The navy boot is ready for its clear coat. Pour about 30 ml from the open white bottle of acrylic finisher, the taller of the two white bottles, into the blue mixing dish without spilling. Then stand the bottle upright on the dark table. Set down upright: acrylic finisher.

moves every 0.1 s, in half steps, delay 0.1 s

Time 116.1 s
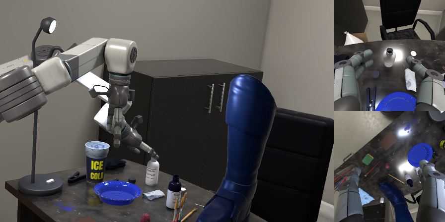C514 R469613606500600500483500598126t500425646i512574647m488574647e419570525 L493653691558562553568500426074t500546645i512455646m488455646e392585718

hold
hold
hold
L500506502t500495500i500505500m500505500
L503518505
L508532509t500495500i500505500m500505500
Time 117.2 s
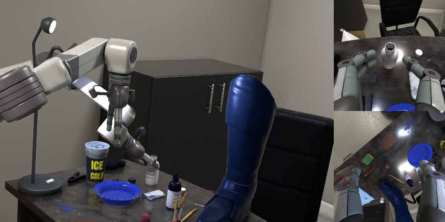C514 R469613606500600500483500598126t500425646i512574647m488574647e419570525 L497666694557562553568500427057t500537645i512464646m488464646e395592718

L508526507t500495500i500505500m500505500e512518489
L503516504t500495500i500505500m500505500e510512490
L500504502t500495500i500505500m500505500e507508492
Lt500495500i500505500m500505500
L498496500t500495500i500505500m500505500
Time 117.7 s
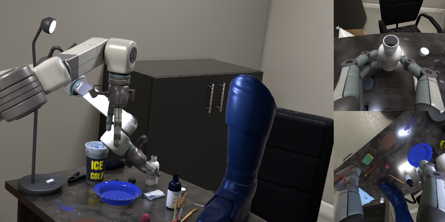C514 R469613606500600500483500598126t500425646i512574647m488574647e419570525 L499673696557562553568500426043t500530646i512471647m488471647e397595716

Lt500500499i500500499m500505500
Lt500496499i500503499m500502499
Lt500491498i500506499m500505499
Lt500487497i500508499m500507498
Li500508498
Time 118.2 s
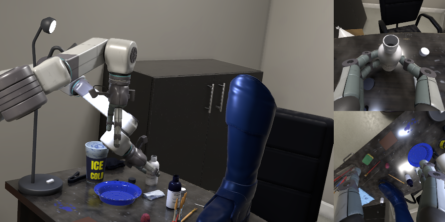C514 R469613606500600500483500598126t500425646i512574647m488574647e419570525 L499673696558562553568500426039t500528645i512472646m488473647e397595716

L498494498i500509498m500509498
L498482498
L497466496
L494446489
L489434476498500500500
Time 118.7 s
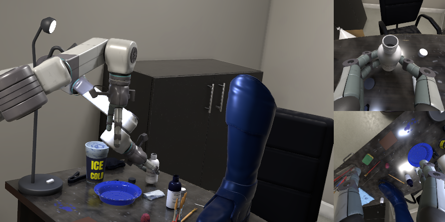C514 R469613606500600500483500598126t500425646i512574647m488574647e419570525 L499670696557562553568500426037t500527645i512473647m488473647e396594717

L479434457492500510500
L468444443485500517500
L460460437482500522500
L455474434479502525500
L451484433477502525500
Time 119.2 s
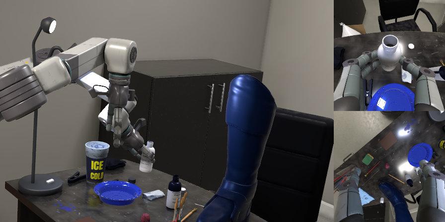C514 R469613606500600500483500598126t500425646i512574647m488574647e419570525 L492655684550573547568501426037t500527645i512473647m488473647e394588717

L450490435479500525500
L450496437481500525500e510504488
L448500437479500525500
L446502440479500525500
L447506442479500525500
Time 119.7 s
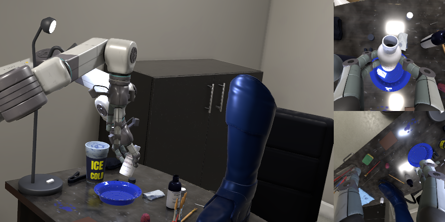C514 R469613606500600500483500598126t500425646i512574647m488574647e419570525 L477655663528592527567502425037t500527645i512473647m488473647e395589715

L450512449479500525500
L451516453477500525500
L455516460479500525500
L460518465481500525500
L468518474482500520500
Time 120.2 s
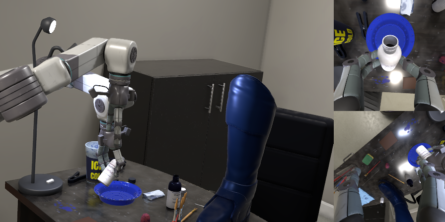C514 R469613606500600500483500598126t500425646i512574647m488574647e419570525 L464659651508599510566502425037t500527645i512473646m488473647e397594716

L476514485485500515500
L483510489488500513500
L488506492494500509500
L493502497497500505500
L496498499
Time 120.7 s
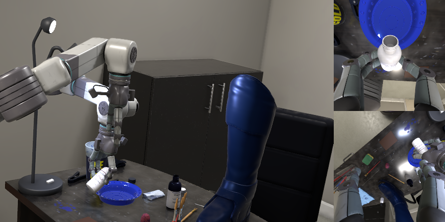C514 R469613606500600500483500598126t500425646i512574647m488574647e419570525 L458663646493600498566503425037t500527645i512473646m488473647e398600717

hold
hold
hold
hold
hold
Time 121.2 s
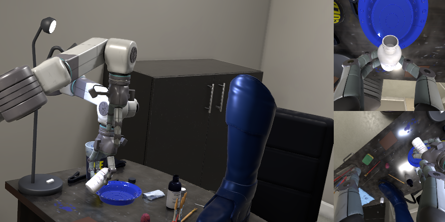C514 R469613606500600500483500598126t500425646i512574647m488574647e419570525 L458663646493600497566503425037t500527645i512473646m488473647e398600717

hold
hold
hold
L498500500495500505500
L498506498490500512500
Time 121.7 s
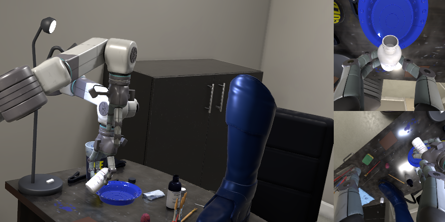C514 R469613606500600500483500598126t500425646i512574647m488574647e419570525 L458663646493600497566503425037t500527645i512473646m488473647e398600717

L498508498487500515500
L498506500485500515500
L498504500485498515500
L498504498487500517500
L498504498487500515500
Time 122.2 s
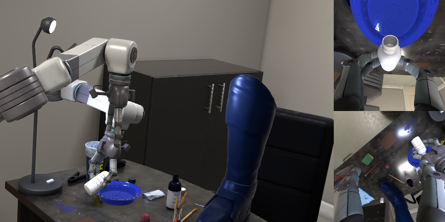C514 R469613606500600500483500598126t500425646i512574647m488574647e419570525 L458666646479597485566502425037t500527645i512473646m488473647e399606717

L498502500488500513500
L498500502490500510500
L498500500492500510500
L498500500493500508500
L498498500493500508500
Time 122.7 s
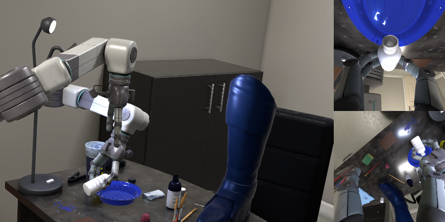C514 R469613606500600500483500598126t500425646i512574647m488574647e419570525 L457667645467591475565503424037t500527645i512473646m488473647e400612716

L498498500495500507500
L498498498497500505500
L498498500496500503500
L498496500496500503500
L498496500
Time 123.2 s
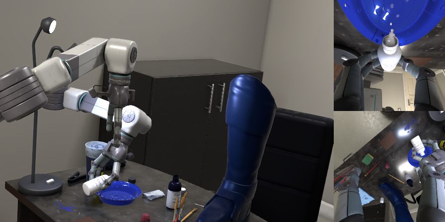C514 R469613606500600500483500598126t500425646i512574647m488574647e419570525 L457667645462588471565503424037t500527645i512473646m488473647e401614715

L498496498498500502500
hold
hold
L498498500
hold
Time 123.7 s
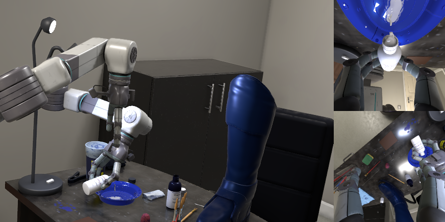C514 R469613606500600500483500598126t500425646i512574647m488574647e419570525 L457667645461587470565503424037t500527645i512473646m488473647e401614715

hold
L498496500498500502500
L498496500496500503500
L498498498496500503500
L498498500497500505500
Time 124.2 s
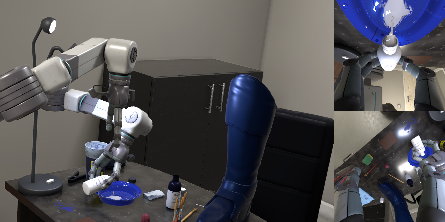C514 R469613606500600500483500598126t500425646i512574647m488574647e419570525 L458667646460586469565503424037t500527645i512473646m488473647e401615715

L498496500497500505500
L498496500496500503500
L498496498498500502500
L498498498498500502500
hold
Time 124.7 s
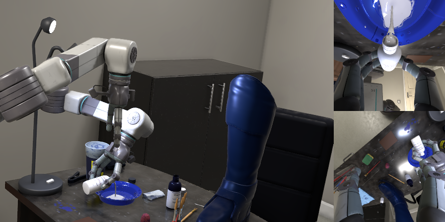C514 R469613606500600500483500598126t500425646i512574647m488574647e419570525 L458667646457584467565503424037t500527645i512473646m488473647e401616714

L498496500
hold
L498496500
hold
hold
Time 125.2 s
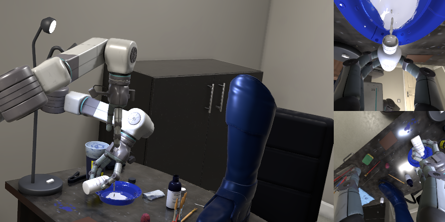C514 R469613606500600500483500598126t500425646i512574647m488574647e419570525 L458667645456583466565503424037t500527645i512473646m488473647e402617714

hold
hold
hold
L498496500498500502500
L498496500496500503500
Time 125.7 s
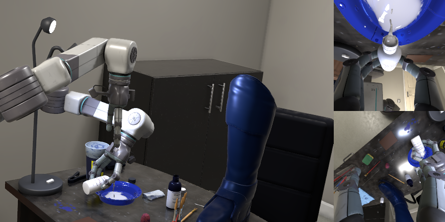C514 R469613606500600500483500598126t500425646i512574647m488574647e419570525 L458667646456583466565503424037t500527645i512473646m488473647e402617714

L498498500496500503500
L498498500497500505500e506502489
L498496498497500505500
L498496500
L498496500498500502500
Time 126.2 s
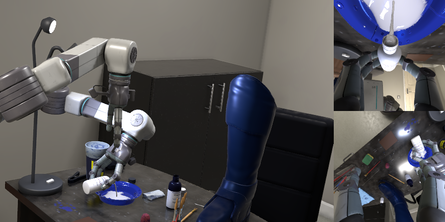C514 R469613606500600500483500598126t500425646i512574647m488574647e419570525 L458668646453580463565503424037t500527645i512473646m488473647e402617713

hold
L498498498498500500500
hold
L496496499503500495500
L496494499510500490500
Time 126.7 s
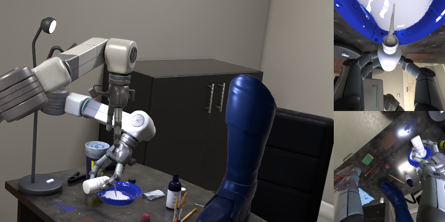C514 R469613606500600500483500598126t500425646i512574647m488574647e419570525 L458668646452579462565503424037t500527645i512473646m488473647e402618713

L496492499515500483500
L495492497519500475500
L493490497523500473500
L495486497525500472500
L498484498525500472500
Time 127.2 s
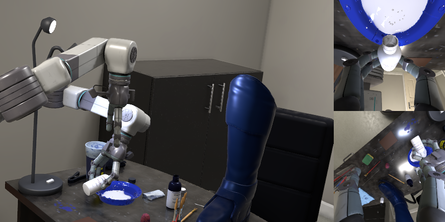C514 R469613606500600500483500598126t500425646i512574647m488574647e419570525 L457667645468591475565503424037t500527645i512473646m488473647e400611716

L498484498523500473500
L498482500521500475500
L498482502518500480500
L500488500510500488500
L498494500503500495500
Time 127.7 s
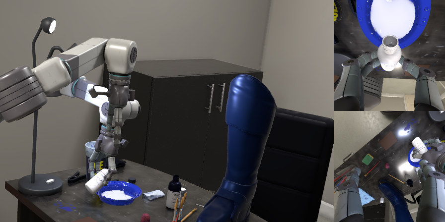C514 R469613606500600500483500598126t500425646i512574647m488574647e419570525 L458663646492600496566503425037t500527645i512473646m488473647e398600717

hold
hold
L498496498
hold
hold
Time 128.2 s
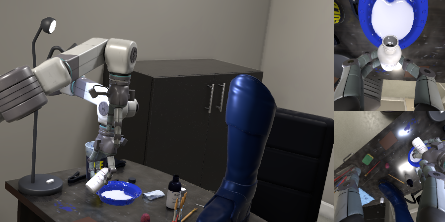C514 R469613606500600500483500598126t500425646i512574647m488574647e419570525 L458663646493600497566502425037t500527645i512473646m488473647e398600717

L502492502504500497500
L508488507507500492500
L515480513511500485500
L522476518516500480500
L532474528520500477500
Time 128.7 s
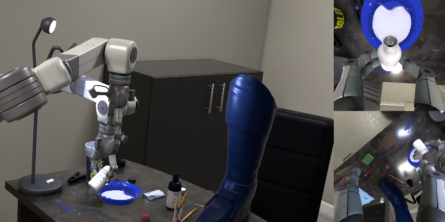C514 R469613606500600500483500598126t500425646i512574647m488574647e419570525 L460661648499600502566502425037t500527645i512473646m488473647e398598717

L540474536521500475500e498468488
L546476545523500473500
L548480551523500473500
L549484557523500473500
L550486561523500473500
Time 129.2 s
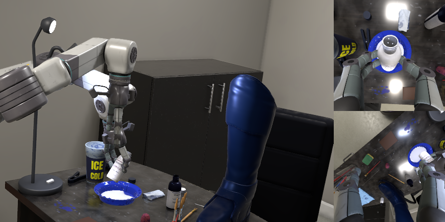C514 R469613606500600500483500598126t500425646i512574647m488574647e419570525 L473656659522595522566502425037t500527645i512473646m488473647e396590715

L550490565523498473500
L549496565521498475500
L549502567523500475500
L547508568523500473500
L543518567521500473500
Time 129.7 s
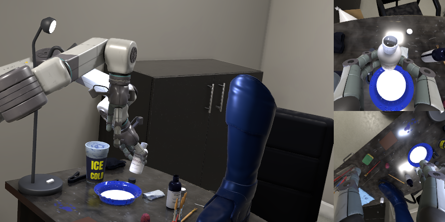C514 R469613606500600500483500598126t500425646i512574647m488574647e419570525 L488654678544580541567501426037t500527645i512473646m488473647e394587716

L541528567521500475500e507512496
L530544557517500482500
L519556543510500488500
L507556525
L500542510502500498500
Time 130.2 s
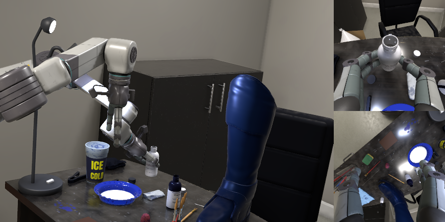C514 R469613606500600500483500598126t500425646i512574647m488574647e419570525 L498665694557563553568500426037t500527645i512473646m488473647e395591717

L498528502
L498518500
L498506498
L498500498
hold
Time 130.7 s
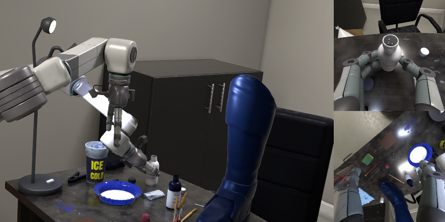C514 R469613606500600500483500598126t500425646i512574647m488574647e419570525 L499673696558562553568500426037t500527645i512473646m488473647e397595717

hold
Lt500494499i500505499m500504499
L496496499t500501500i500501500m500501500
Li500499500m500499500
L496494499t500501500i500498500m500498500
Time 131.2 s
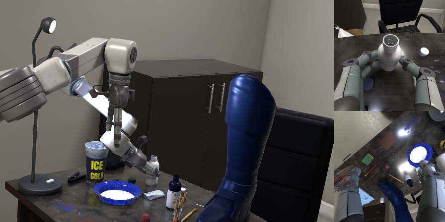C514 R469613606500600500483500598126t500425646i512574647m488574647e419570525 L499673696558562553568500426039t500528646i512472647m488473647e397595717

L498492498t500501500i500497500m500497500
L498488498t500502500i500497500m500497500
L493476495t500508500i500492500m500492500
L488464490t500513500i500487500m500487500
L485448487t500517500i500484500m500483500
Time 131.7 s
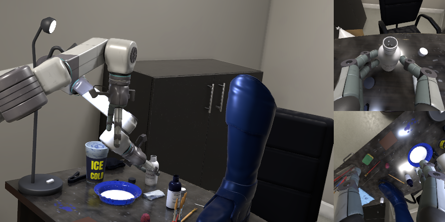C514 R469613606500600500483500598126t500425646i512574647m488574647e419570525 L498671695558562553568500426047t500532646i512468647m488469647e396594717

L480432484
L480416482e485462499
L480412482
L482416483m500499500
L485432489
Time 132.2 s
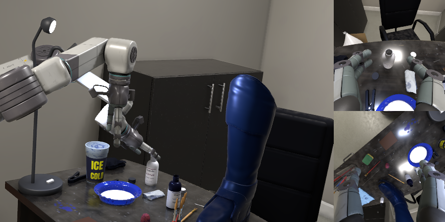C514 R469613606500600500483500598126t500425646i512574647m488574647e419570525 L494652691558562553567500426079t500549646i512453647m488452647e391584718

L490450492
L493466495
L495482497
hold
hold
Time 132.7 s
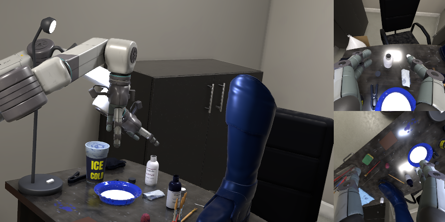C514 R469613606500600500483500598126t500425646i512574647m488574647e419570525 L491640689558562553568500426080t500549646i512452647m488452647e389580719

L498496500
hold
hold
hold
hold
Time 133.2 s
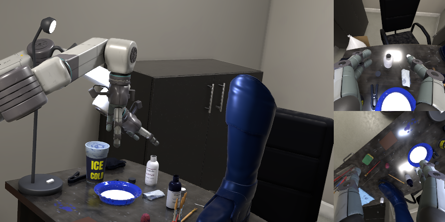C514 R469613606500600500483500598126t500425646i512574647m488574647e419570525 L491640689558562553568500426080t500549646i512452647m488452647e389580719

hold
hold
hold
hold
hold
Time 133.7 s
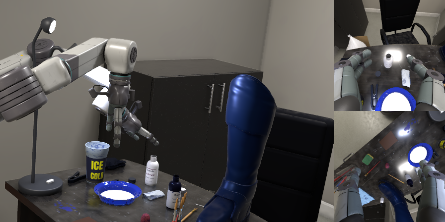C514 R469613606500600500483500598126t500425646i512574647m488574647e419570525 L491640689558562553568500426080t500549646i512452647m488452647e389580719

hold
hold
hold
hold
hold
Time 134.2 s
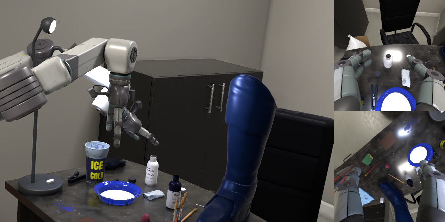C514 R469613606500600500483500598126t500425646i512574647m488574647e419570525 L491640689558562553568500426080t500549646i512452647m488452647e389580719

done
